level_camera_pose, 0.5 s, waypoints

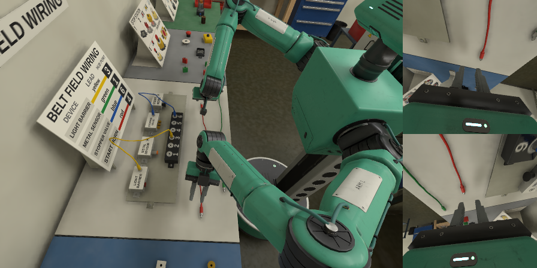R 49 656 718, -13 82 55, -99 -10 -9, 26. L 34 657 227, -16 83 -53, 99 12 -12, 26. Base. Camera 1591, 6 79 60, 100 -7 0
R512664429487582555401490491026 L509664307484583447599512488026 B500500500

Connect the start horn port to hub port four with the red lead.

R514663435488570570401500483026 L514664304485571431598500479026
